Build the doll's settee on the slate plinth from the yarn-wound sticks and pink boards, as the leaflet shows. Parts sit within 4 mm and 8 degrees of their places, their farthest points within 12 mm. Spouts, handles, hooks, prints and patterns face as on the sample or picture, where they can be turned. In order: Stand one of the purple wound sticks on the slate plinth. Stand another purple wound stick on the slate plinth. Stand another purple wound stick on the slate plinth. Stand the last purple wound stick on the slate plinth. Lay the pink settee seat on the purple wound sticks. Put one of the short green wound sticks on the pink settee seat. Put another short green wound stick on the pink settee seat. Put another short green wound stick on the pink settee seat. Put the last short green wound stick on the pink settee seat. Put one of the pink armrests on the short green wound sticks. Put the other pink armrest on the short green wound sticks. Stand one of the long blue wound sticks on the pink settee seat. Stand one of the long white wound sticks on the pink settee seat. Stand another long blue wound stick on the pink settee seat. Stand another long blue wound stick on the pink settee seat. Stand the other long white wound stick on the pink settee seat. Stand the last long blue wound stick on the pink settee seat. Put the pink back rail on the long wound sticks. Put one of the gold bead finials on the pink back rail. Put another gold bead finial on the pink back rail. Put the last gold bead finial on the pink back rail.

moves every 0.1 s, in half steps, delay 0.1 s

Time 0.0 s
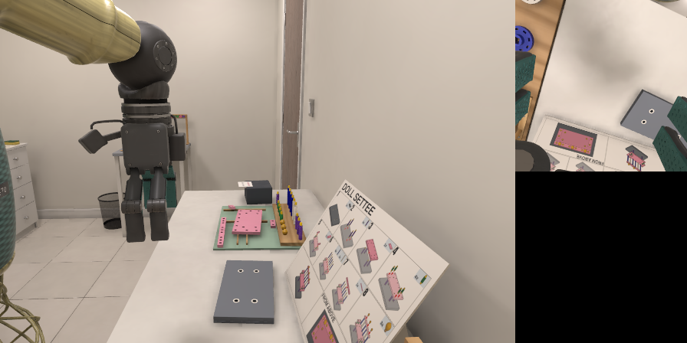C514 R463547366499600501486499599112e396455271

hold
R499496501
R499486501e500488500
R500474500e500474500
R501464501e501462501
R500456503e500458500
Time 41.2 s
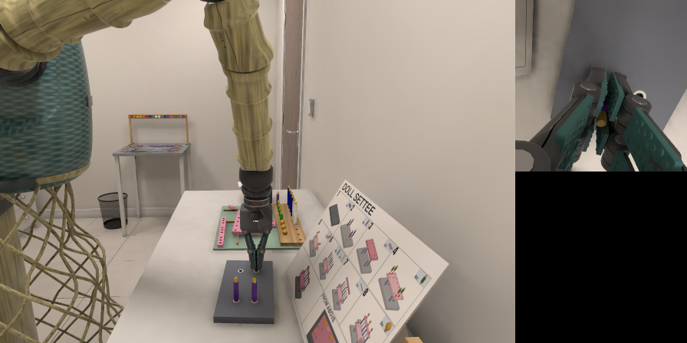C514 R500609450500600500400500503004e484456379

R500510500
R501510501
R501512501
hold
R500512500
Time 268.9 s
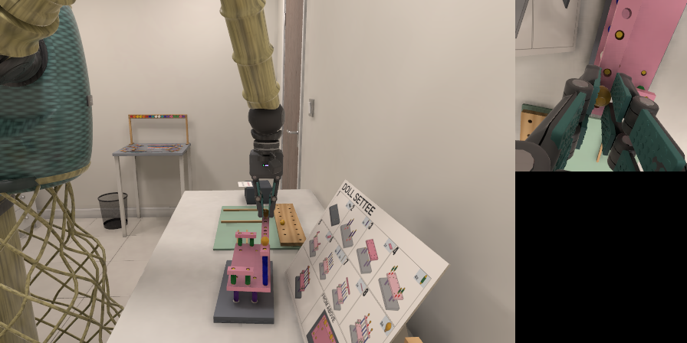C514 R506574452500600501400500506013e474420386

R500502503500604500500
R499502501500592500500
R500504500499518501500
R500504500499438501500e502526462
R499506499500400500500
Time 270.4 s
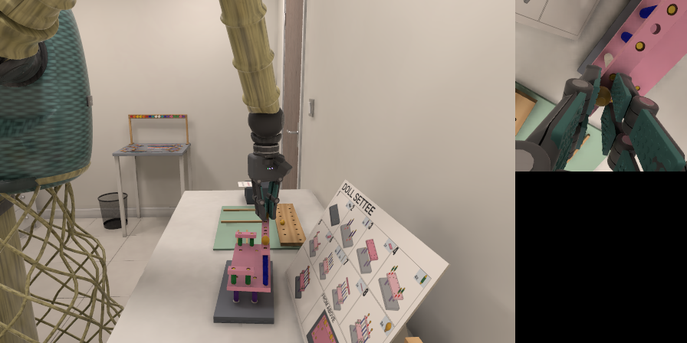C514 R505576453500600501403500476013e475424383

hold
hold
hold
R499500501500500500515
hold
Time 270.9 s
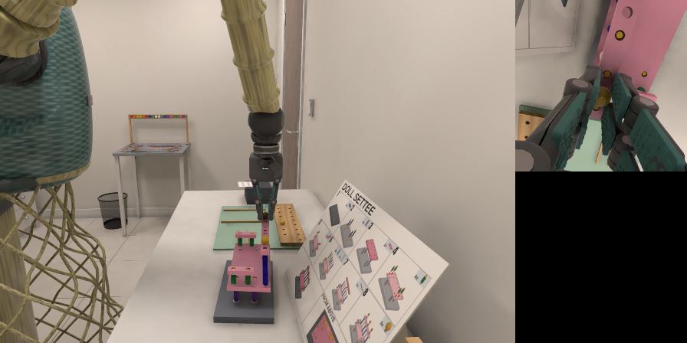C514 R506576452500600501400500504013e475422386

hold
hold
hold
hold
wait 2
R500484500e492494490
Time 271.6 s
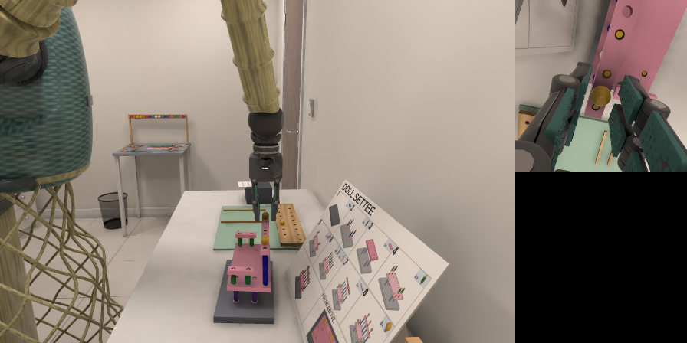C514 R505576453500600501400500504029e475422387

R500470503e488488486
R504470517500502500500e493488499
R507480534e504494520
R514500556500504500500e519506547
R518520576500506500500e533518571
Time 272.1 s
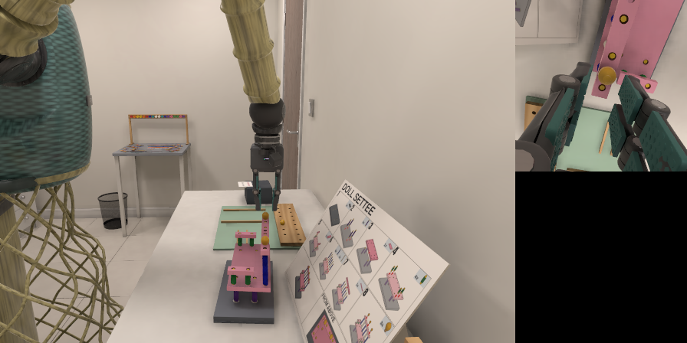C514 R507571457500600501400499505029e474420387

R520534588500506500500e540530584
R523536594500506500500e540534590
R523538594500508500500e537538587
R523538594500508500500e533540586
R523540594501506499500e528544585
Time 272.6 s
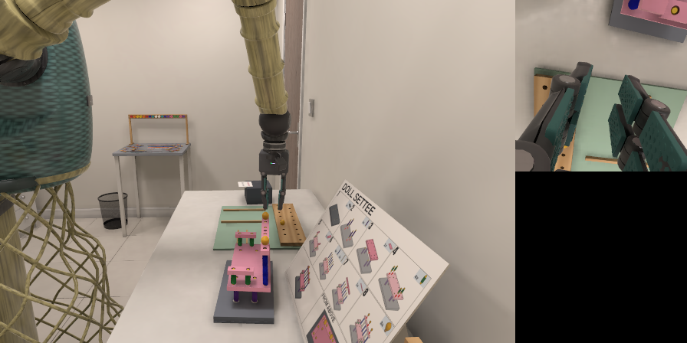C514 R512580481499600500401499512029e483427409

R522538595501506499500e525544582
R523538594501508499500e521546581
R523538594501508499500e518550581
R523540594501508499500e515552579
R523538594501508499500e512554576
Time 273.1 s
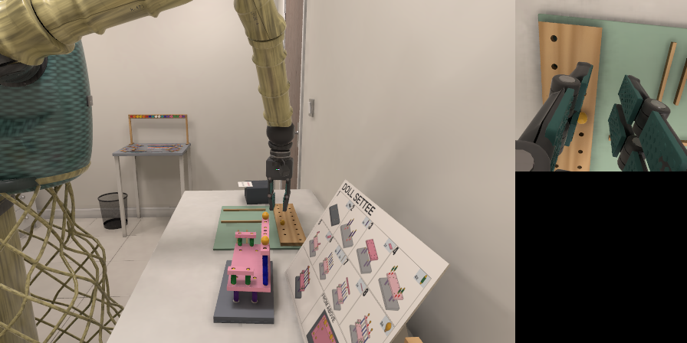C514 R518591507499600500402499518029e489440431

R521538584501506499500e509556570
R518538573501504499500e506552559
R512534546501504499500
R507528522
R503514506
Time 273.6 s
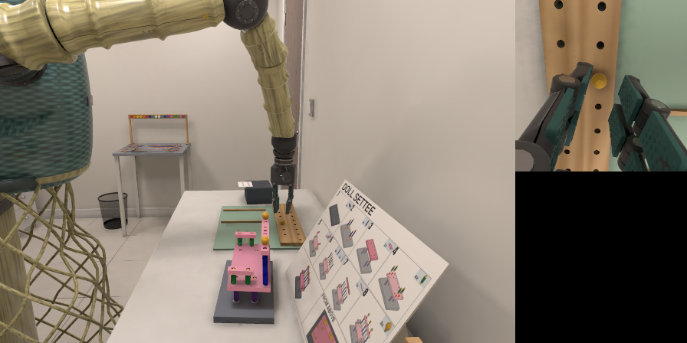C514 R522601526498600501403498523029e491454448

hold
hold
hold
R500512500
R500526500
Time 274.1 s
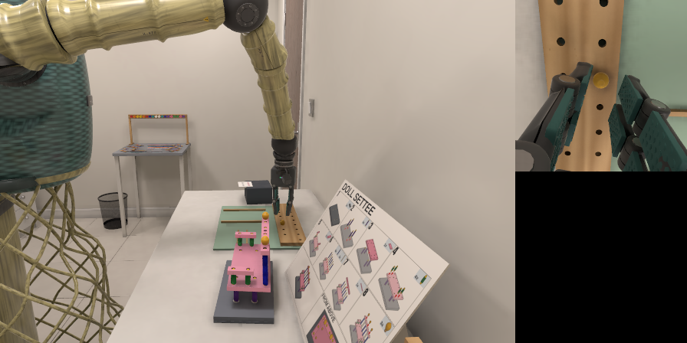C514 R522602526499600501403499523029e491455449

R500536500
R500536500
R499530499
R500520500
hold
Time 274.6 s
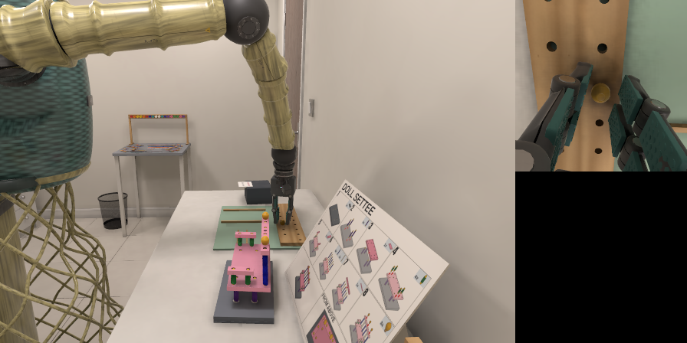C514 R522611526499600501403499523029e492461452

hold
R499500501500500500486
hold
hold
hold
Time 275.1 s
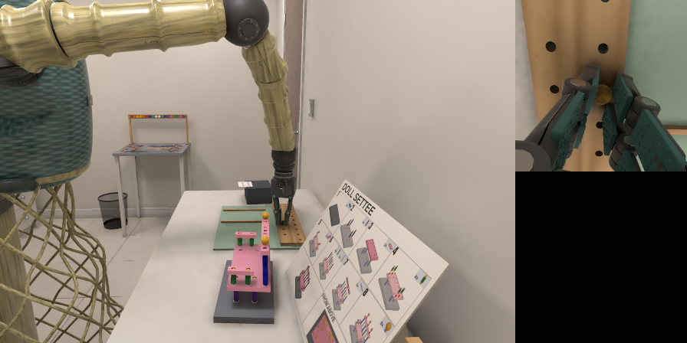C514 R522611526499600501403499523015e492462452

hold
R499500499
R500502500
R500504500
R500506500
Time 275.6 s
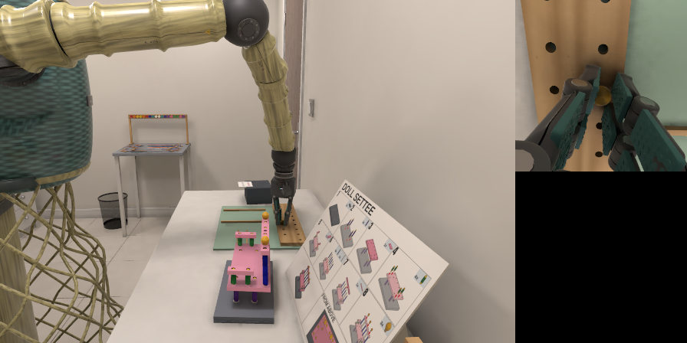C514 R522612526499600501403499523015e492462452

R500504500499500499485
Re501506499
R499500501500500500500
hold
hold
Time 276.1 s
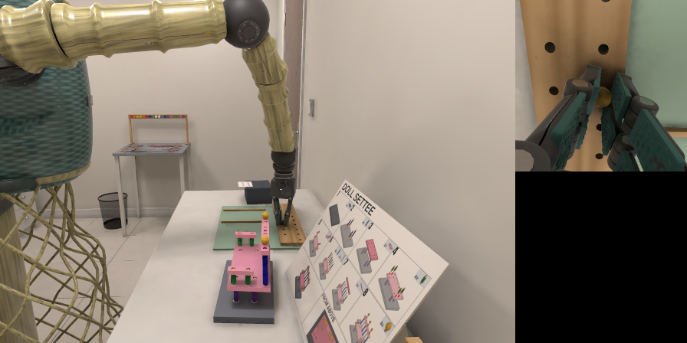C514 R522612526499600501403499523013e492464452

hold
R500484500
R500466497
R502446483
R504436463500498500500
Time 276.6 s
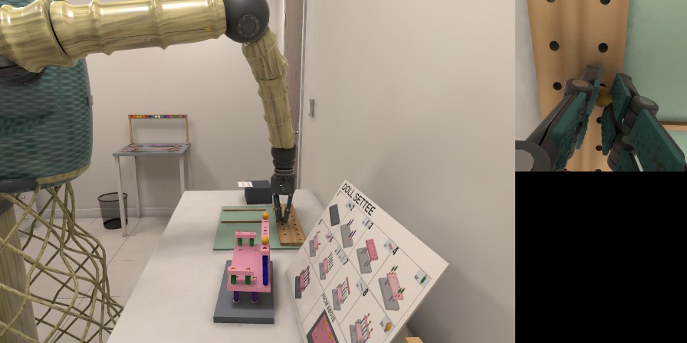C514 R522608525499600501403499523013e492461451

R505438437500496500500
R507446418499494501500e497452419
R507456406499494501500e497460408
R505460402499494501500
R496464402499494501500
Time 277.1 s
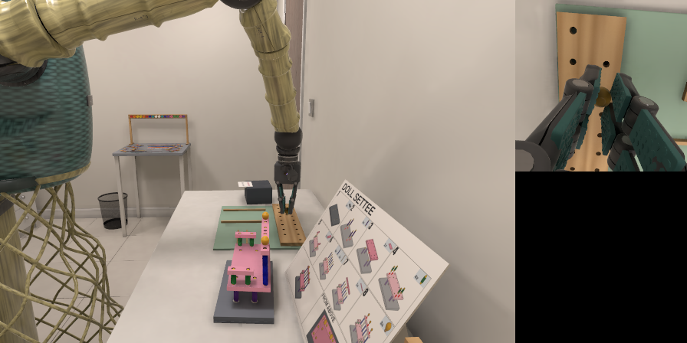C514 R524593506500600501402500519013e491446434

R494462403500494500500
R489462404500494500500e480462409
R487462404499494501500e477466406
R482464403499494501500e473466411
R478462405499494501500e467462414
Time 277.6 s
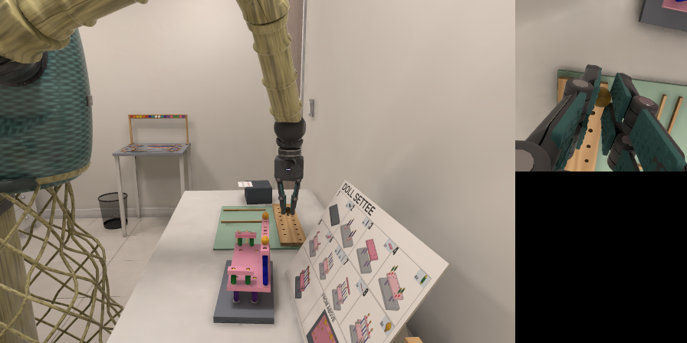C514 R522583479500600501401500513013e487435410

R473462408499494501500e463464413
R470460408499494501500e459464414
R467462408499494501500e455466413
R461464409499494501500e450468415
R459466411499494501500e448472415
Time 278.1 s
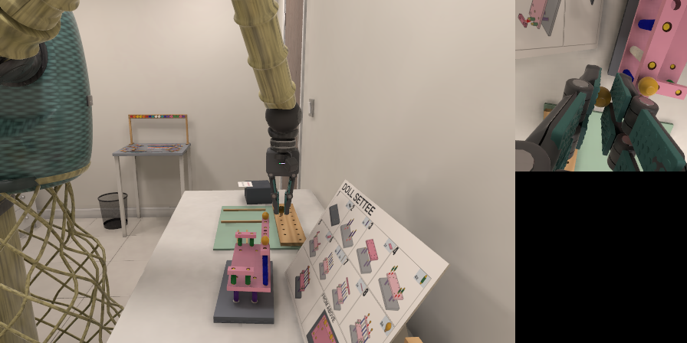C514 R515573454500600501400499507013e476426386

R456472417500494500500e446476419
R461488433499494499500e459488438
R470508449497496500500e477498463
R484522472
R495526490
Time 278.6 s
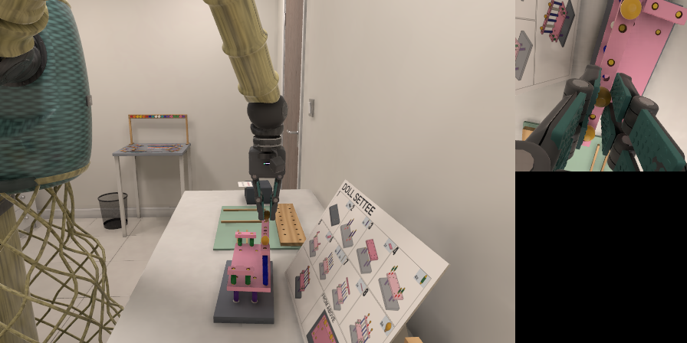C514 R506570435500600501400500503013e465421367

R499518499
hold
hold
R499502501
R499508501
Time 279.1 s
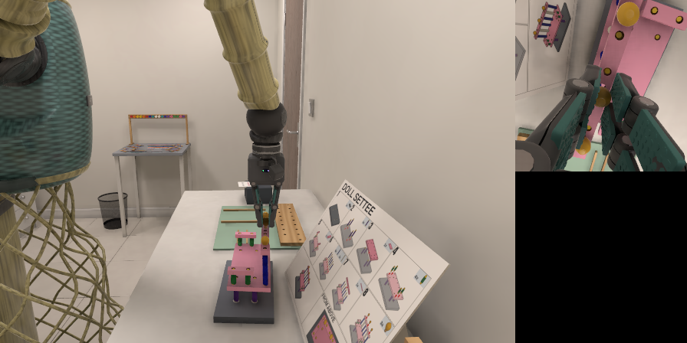C514 R505573434500600500400500503013e466422368

R499508501
R499504501
R499502501
R500502500500506500500
R501502501500544500500e503494511
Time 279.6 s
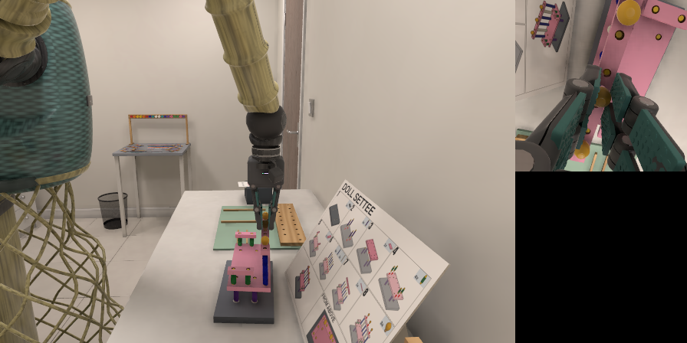C514 R505574434500600500400500503013e467423369

R501502501500584500500
R499502501500604500500
R499502501500592500500e506476538
R499504501500518500500
R500504500500438500500e499522472
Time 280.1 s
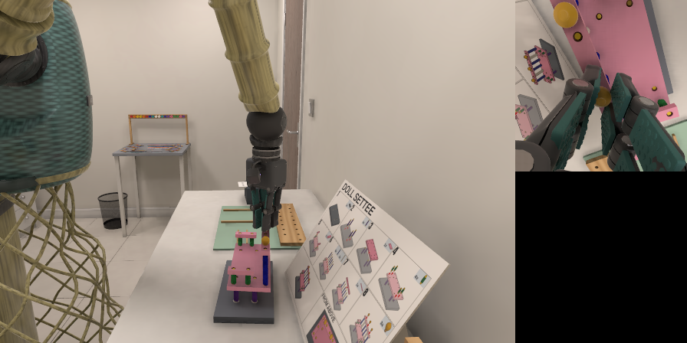C514 R505575435500600500425500566013e468418376

R499506499500400500500
R499506499500392500500e495534458
R497506503500390500500
R499506501500390500500e497532465
R499504501500392500500
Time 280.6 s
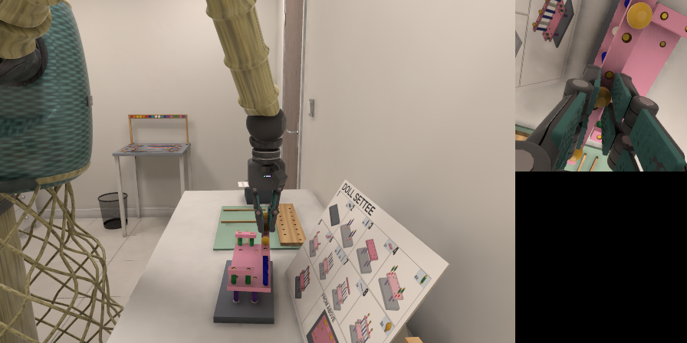C514 R505576435500600500402500482013e467425368

R499504501500404500500e496522475
R499502501500472500500
R499502501500550500500e502496507
R499500501500592500500
R499500501500602500500
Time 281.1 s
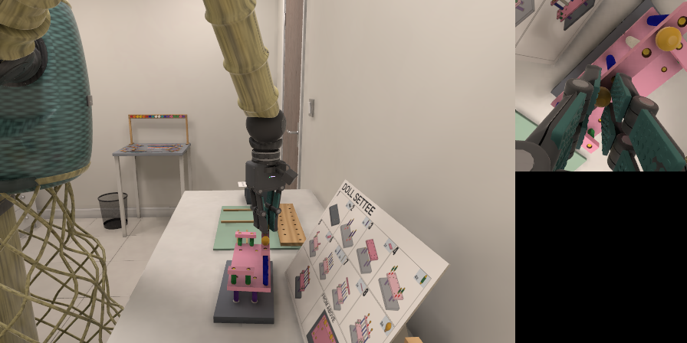C514 R505576434500600500408500462013e467428365

R499500501500572500500e504486517
R500500500500530500500
hold
hold
hold
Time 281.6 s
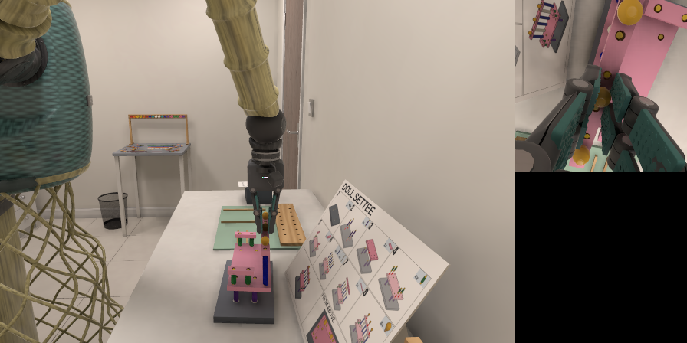C514 R505576434500600501400500503013e468425368

R499500501500498500515
hold
R499498501500500500500
hold
hold
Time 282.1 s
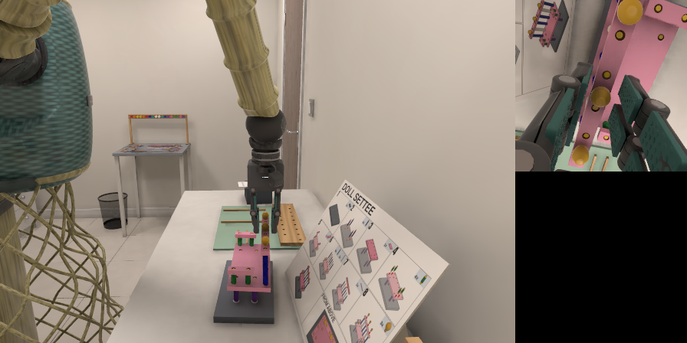C514 R505576434500600501400500502028e468425368

hold
hold
R500500500
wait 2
R499490501
R499478501500500500540
R497466497500500500540
R492458490500500500540
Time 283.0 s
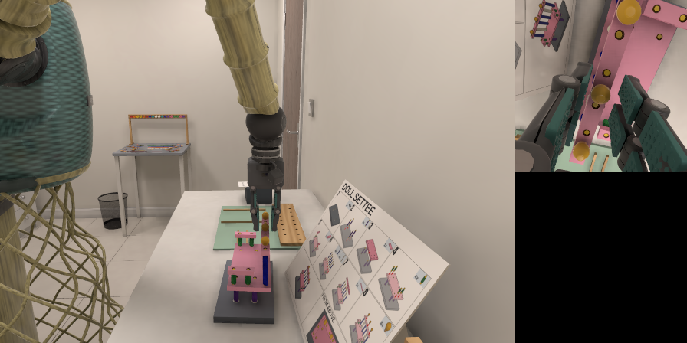C514 R505574434500600501400500502032e467424368

R488454481500500500529
R482454473e457480458
R477456463e449482449
R472456453e442480445
R468456446e435484438
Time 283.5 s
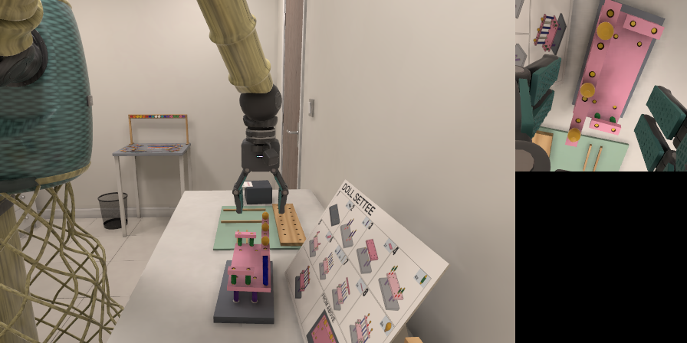C514 R501563428500600501400500502081e456418358

R465458444e432488438
R474466457e447492455
R485476478e468494476
R495490493
hold
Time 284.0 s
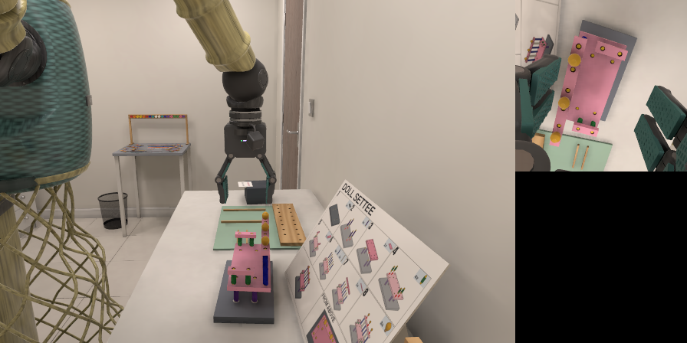C514 R495553416500600501400500502081e441414344

R499500501499500501500
hold
R500498500
hold
hold
